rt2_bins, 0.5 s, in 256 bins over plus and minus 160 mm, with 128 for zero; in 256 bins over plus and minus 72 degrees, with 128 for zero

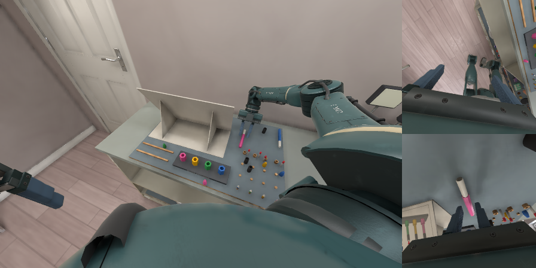R 434 -460 45, -32 39 -86, -77 -64 0, 28. L 282 211 311, 0 0 -100, 0 -100 0, 110. Base. Head -27 46. Camera 101 -36 555, 62 -31 -72, -45 -89 0

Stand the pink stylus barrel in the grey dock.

0 128 128 118 128 128 128 189 128 128 128 128 128 128 0 128 128 128 128 128
